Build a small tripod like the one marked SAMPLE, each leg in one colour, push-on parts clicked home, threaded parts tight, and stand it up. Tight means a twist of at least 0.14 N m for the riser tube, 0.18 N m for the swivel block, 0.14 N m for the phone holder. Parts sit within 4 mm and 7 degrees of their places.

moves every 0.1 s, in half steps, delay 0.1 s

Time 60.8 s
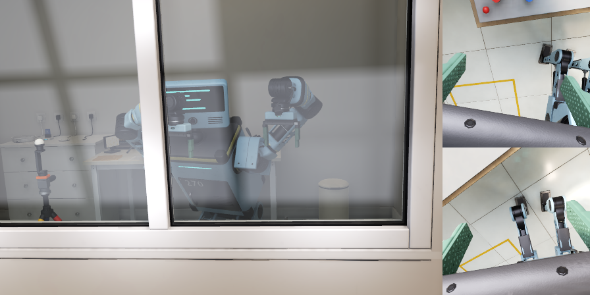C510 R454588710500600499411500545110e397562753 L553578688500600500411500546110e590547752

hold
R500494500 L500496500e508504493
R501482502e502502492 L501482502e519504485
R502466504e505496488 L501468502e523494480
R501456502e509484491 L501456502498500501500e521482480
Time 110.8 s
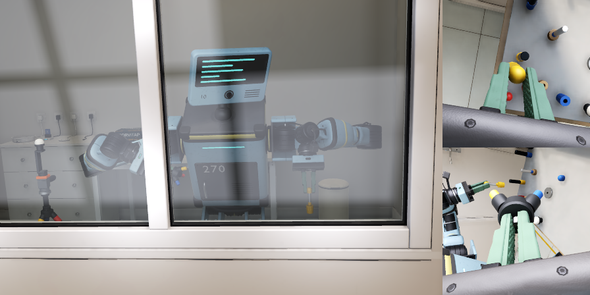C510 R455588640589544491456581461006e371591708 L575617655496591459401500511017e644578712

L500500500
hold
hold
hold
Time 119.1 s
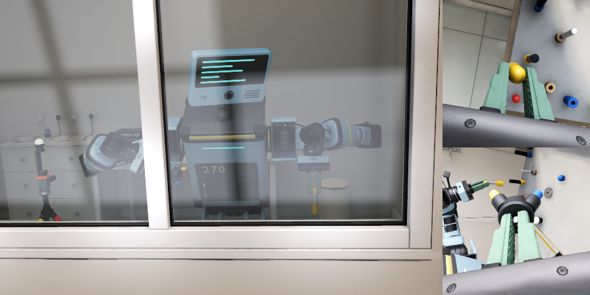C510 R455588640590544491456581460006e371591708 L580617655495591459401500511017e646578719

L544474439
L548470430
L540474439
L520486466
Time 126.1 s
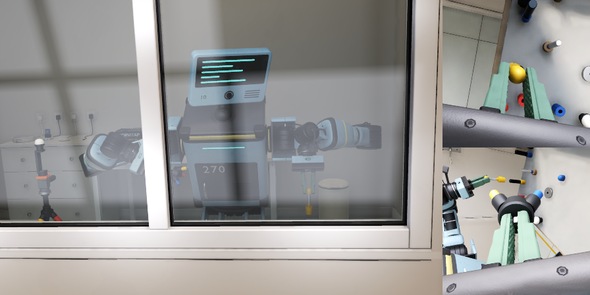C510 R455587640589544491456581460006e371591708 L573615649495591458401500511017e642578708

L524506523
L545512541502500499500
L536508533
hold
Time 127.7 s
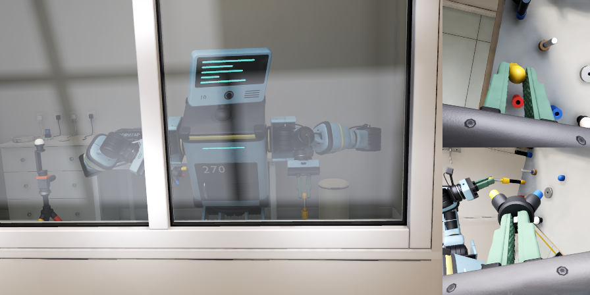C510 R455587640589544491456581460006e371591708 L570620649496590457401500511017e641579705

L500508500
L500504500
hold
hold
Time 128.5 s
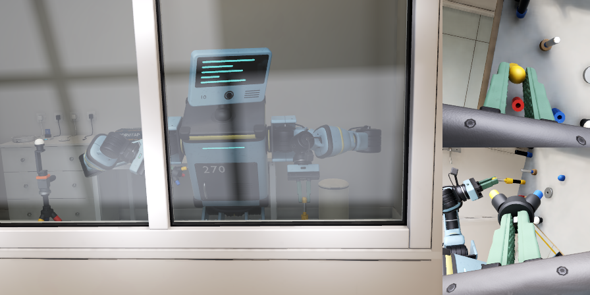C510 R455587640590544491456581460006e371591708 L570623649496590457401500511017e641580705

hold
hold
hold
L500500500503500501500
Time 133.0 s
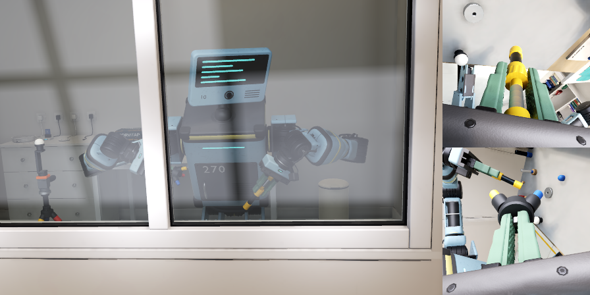C510 R455587640589544491456581460006e371591708 L527608638437575521423444469022e618583675

L433456482524490528500
L433452482524490528500
L433454482524492528500
L433452482523492529500
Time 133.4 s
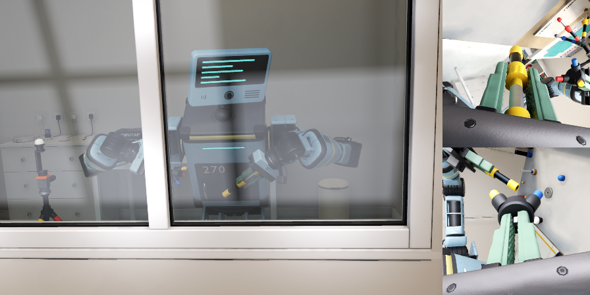C510 R455587640589544491456581460006e371591708 L512598634422556528438437453022e609585669

L433452482523490529500
L435452481524490528500
L435452481524492528500e455516481
L439456481522492527500e456518483
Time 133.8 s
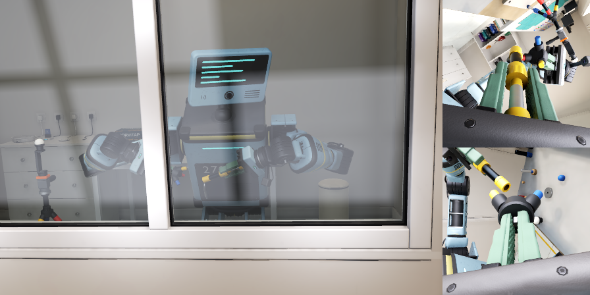C510 R455587640589544491456581460006e371591708 L498588630411533530455435438022e600589664

L462472489514494517500e472518490
L486490496e490512499
hold
hold
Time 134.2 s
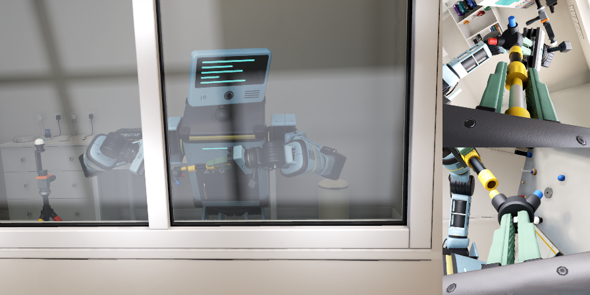C510 R455587640590544491456581460006e371591708 L490582627406518529466438429022e594592662

hold
hold
hold
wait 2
L492498511499496498500
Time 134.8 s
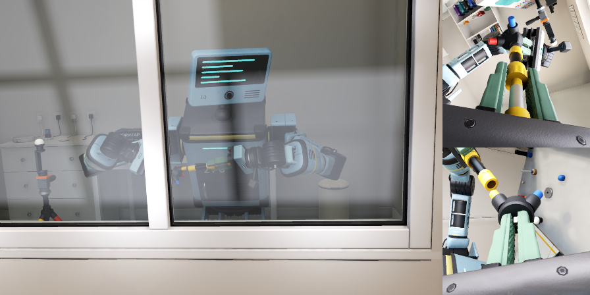C510 R455587640589544491456581460006e371591708 L490582627406518529466438429022e594592662

L485496518499494498500
L485498515
L488500507
L489502504
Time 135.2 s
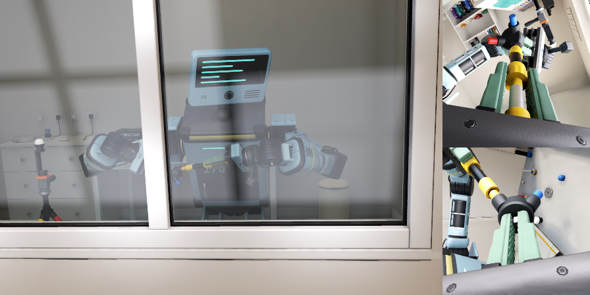C510 R455587640589544491456581460006e371591708 L487582630406519527467438429022e595592663

L489502504
hold
L496500502
hold
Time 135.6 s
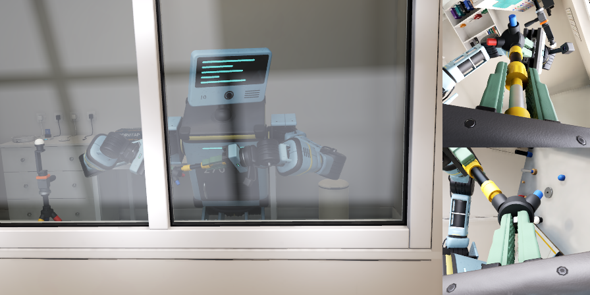C510 R455587640590544491457581460006e371591708 L485582630405519526467438429022e594592662

hold
L492502502
R502500499 L484502504
R506500499499502498500 L481504506
R514498497 L481502506
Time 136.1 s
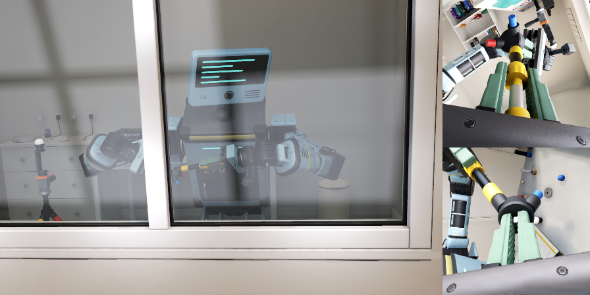C510 R455588640589544491456581461006e371591708 L483582631405519526467438429022e593592662

R525496495500500496500 L476504511
R531494494 L471506514
R530496497500500496500 L469506515
R529496498 L470506516
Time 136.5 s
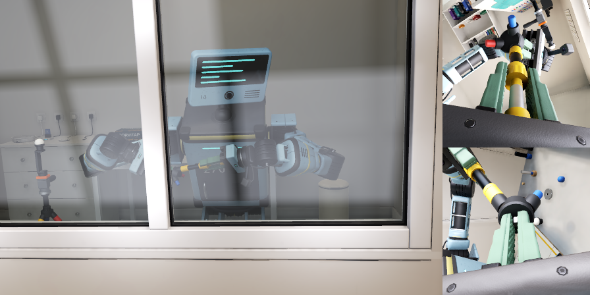C510 R455587640589544490456581461006e371591708 L483582630405519526468438428022e592592662

R519498501498500496500 L478506514
R511500503499498498500 L488504511
R505500504 L495502507
R501500502500500500500 L500500504
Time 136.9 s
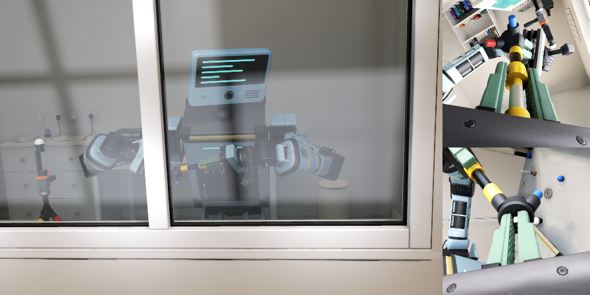C510 R455587640589544490456581461006e371591708 L483582631405519526468438429022e592592662

R498500501 L501500502
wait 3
R500500500
R502500499 L500502500500500500514
hold
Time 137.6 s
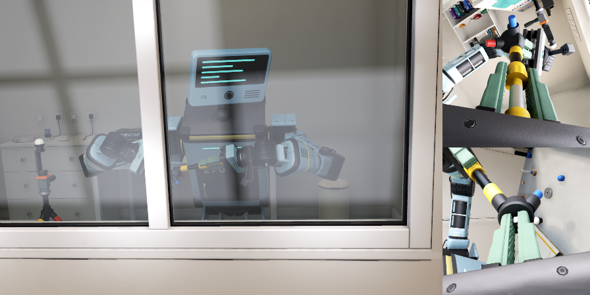C510 R455587640589544490456581461006e371592708 L483582631405519526468438429022e592593662

hold
hold
L504498498
L534494488
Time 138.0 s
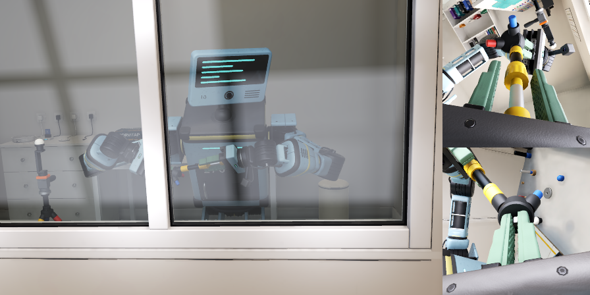C510 R455588640589544490456581461006e371591708 L483582631405519526468438429036e592593662

L568488479e536490512
L586484473e544490517
L589482474
L586482473e528506514
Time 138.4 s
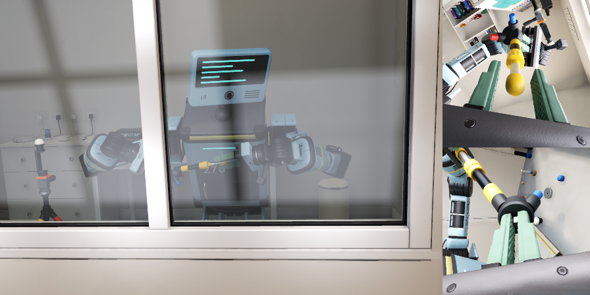C510 R455587640589544490456581461006e371592708 L497580626405519526468438429036e599591664

R500500500504502498500 L581490478499502498497
R500500500529514495500 L569516501488506491500
R500500500556526494500 L555542529476510481500
R500498500570532494500e494480506 L548558542473512476500
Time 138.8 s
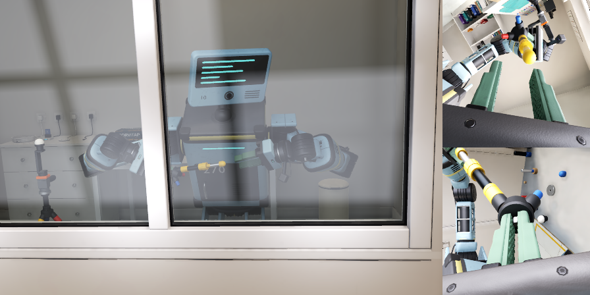C510 R455588640590543490455586476006e371591708 L514581625407525527463435434033e605592668

R501498502571534493500 L546560543472512474500
R500500500571534493500 L547558540472514474500
R500500500571534493500 L549558539471514477500
R500498500571536493500 L549558539471514477500
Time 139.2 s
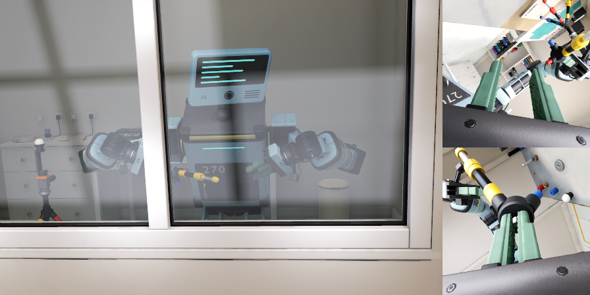C510 R455588640590543491462586534006e370588709 L524593634416547528445431452033e614591673

R501500502572536495500e496480505 L549558539473512476500
R500500500571534493500 L549556539472512474500
R500498500571534493500 L549556539472514474500
R500500500571534493500 L549556539473514476500
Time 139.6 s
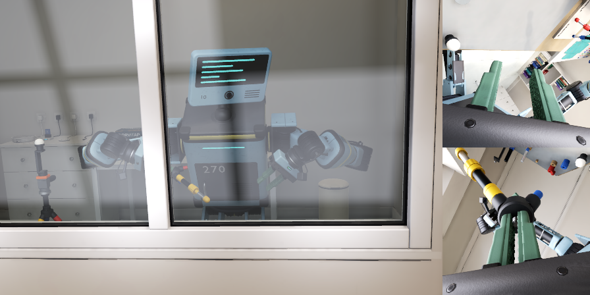C510 R455588640590543491482556581006e369584709 L534606643429567523430435472033e623591681

R500500500570534494500e495478507 L549556539476516477500
R500500500570536494500 L552554540479518475500
R500498500568534495500 L552554540481520474500
R500500500544520497500 L551554538483522473500
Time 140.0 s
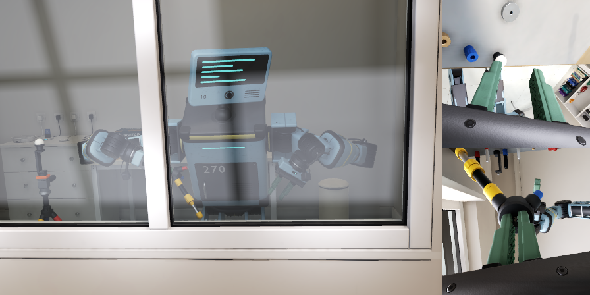C510 R455588640589543490507508599006e368580710 L545617651445582518416446493033e630590689

L552554540485522472500
L550554541485522472500
L552552540483522473500
L551552538483524473500
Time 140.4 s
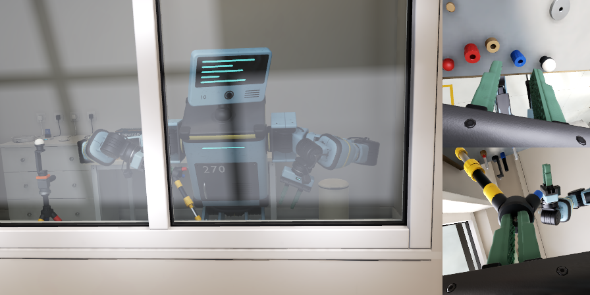C510 R455588640590544491513495599006e368579710 L556629660466593514408464513033e635589696

L551552538485524472500
L551552538485522472500
L550552537485522472500
L546556534487520475500
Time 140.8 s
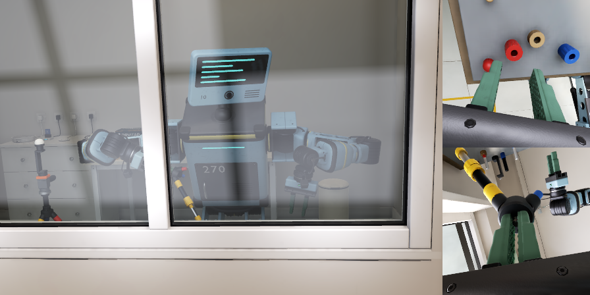C510 R455588640590544491513495599006e368579710 L567641668487599506406486533033e639589703

L536556528488516482500
L521538518492510489500
hold
hold
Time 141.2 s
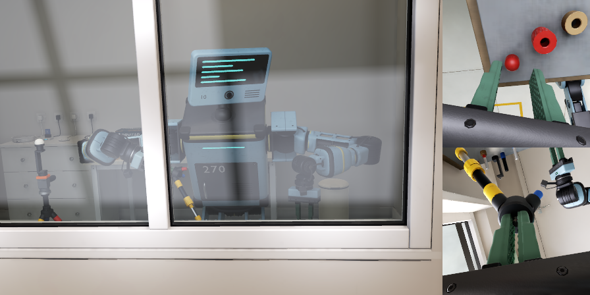C510 R455588640589544491513495599006e368579710 L574650674500600499410500543033e642590708

hold
hold
L505518497
L509536495502500499500
L505538497e501502497
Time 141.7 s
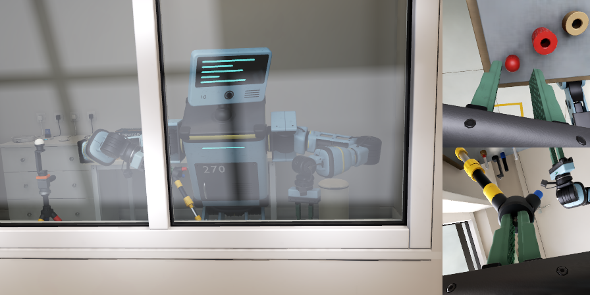C510 R455588640589544491513495599006e368579710 L574651673500600499410500543033e642590708

L502528499e497502495
L499514498
L500506500
hold
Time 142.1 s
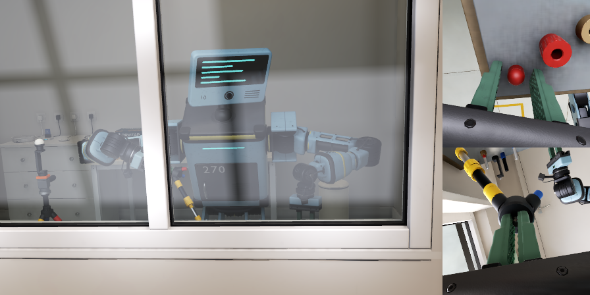C510 R455588640589544491513495599006e368579710 L575658673500600500410500543033e641591708

hold
L500500500500500500467
hold
hold
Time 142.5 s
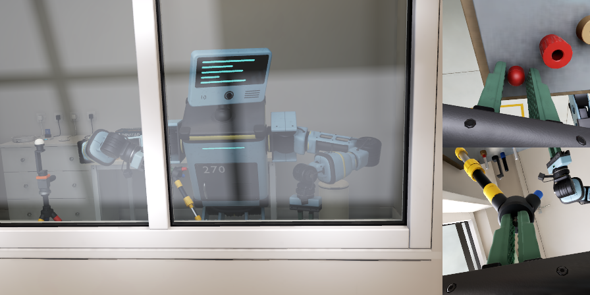C510 R455588640589544491513495599006e368579710 L575658673500600500410500543019e641591708

hold
L499494498
L496470489
L490442474
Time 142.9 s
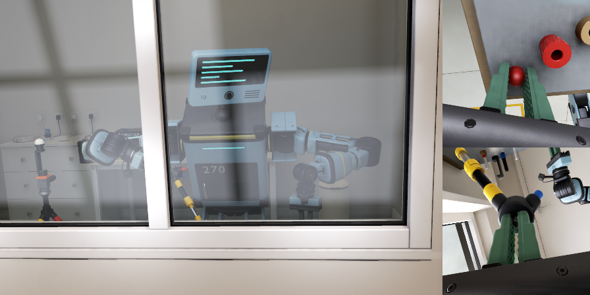C510 R455588640589544491513495599006e368579710 L574657672500600500409500543017e641591708

L482424455
L477420442
L474424432
L471432427
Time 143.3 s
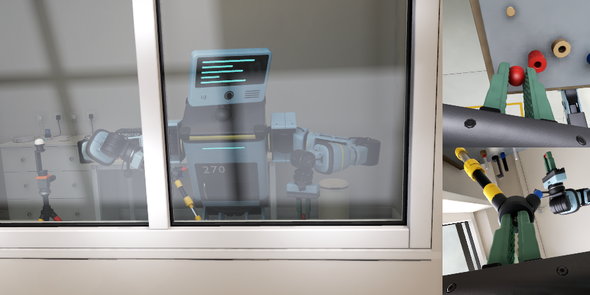C510 R455588640589544491513495599006e368579710 L570641662500600500410500543017e638590700

L466450418e455490431
L464470410
L463486404499500498500
L461496400
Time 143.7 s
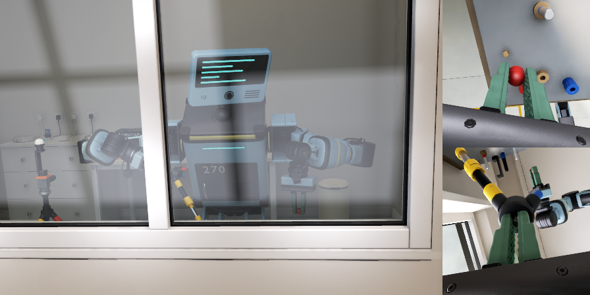C510 R455588640589544491513495599006e368579710 L563631644500600501410499543017e628589686

L460500399
L460502399
L460508399
L460516399e419496449
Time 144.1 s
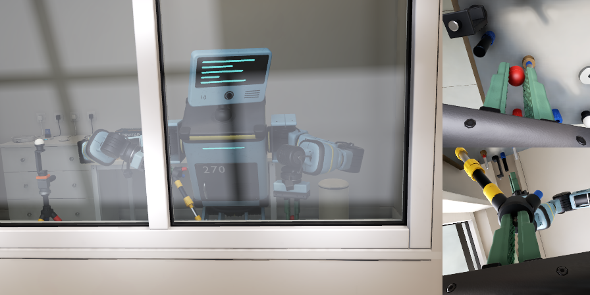C510 R455588640589544491513495599006e368579710 L555631622500600501410499543017e613590672

L460524399e415494453
L464524406
L477518442497500499500
hold
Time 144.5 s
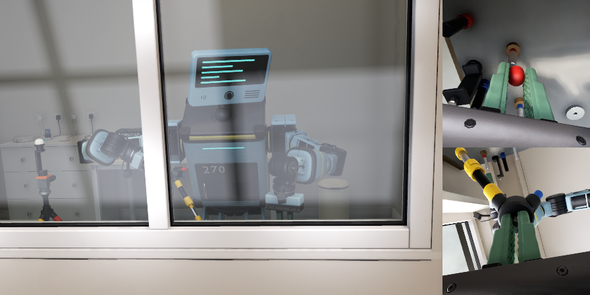C510 R455588640589544491513495599006e368579710 L546636603499600502410499543017e595589662

hold
hold
hold
hold
L509512513502500499500
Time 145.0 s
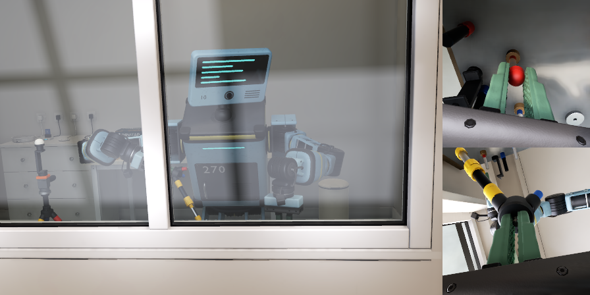C510 R455588640589544491513495599006e368579710 L546636602500600500410500543017e593589662

L517524523504500498500
L514526517
L506522506
L500522500
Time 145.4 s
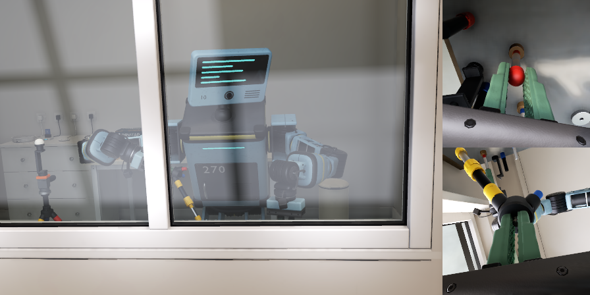C510 R455588640589544491513495599006e368579710 L549640605501600502410500543017e596591663

L500524500
L500528500
L501534502
L501532502
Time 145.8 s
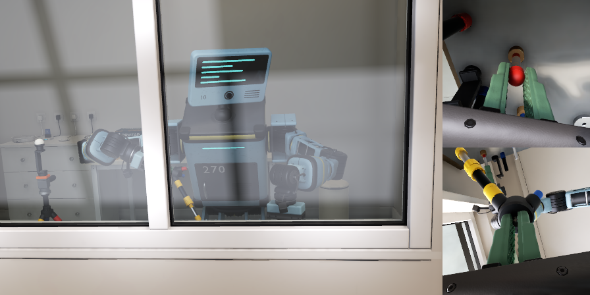C510 R455587641590544491513495599006e368579710 L549643605501600501410500543017e596593663

hold
hold
L503512501
L503496501
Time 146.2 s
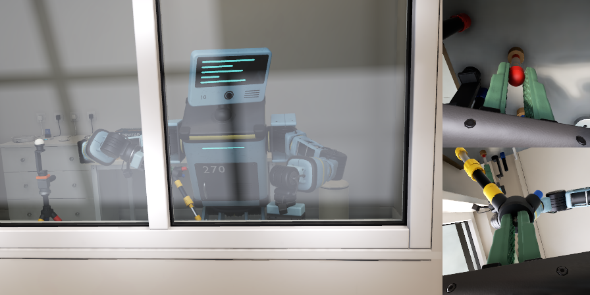C510 R455588641590544491513495599006e368579710 L548644605501600501410500543017e596593663

L500476500
L498458508500502500500
L488464545500512500500e525482509
L480482584500524500500
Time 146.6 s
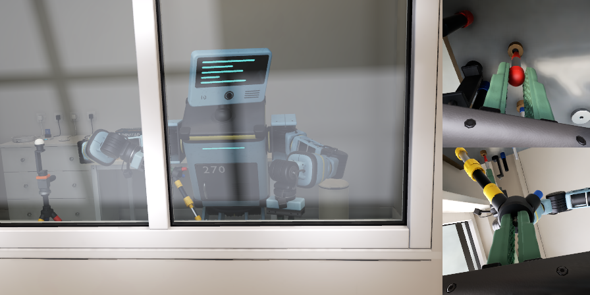C510 R455588640590544491513495599006e368579710 L548638606500600501410500544017e596592663

L476492602500530500500
L476494607501532502500
L483496605503532501500
L495494603503532501500
